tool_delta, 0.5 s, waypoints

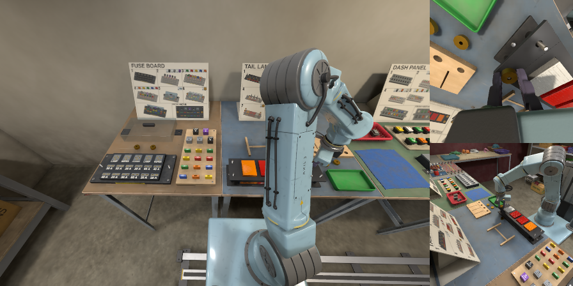R 416 501 348, -1 100 0, -62 0 -78, 24. Base. Camera 575, 0 76 66, 100 0 0

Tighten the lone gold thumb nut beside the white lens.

R510506500500500625490 B500500500
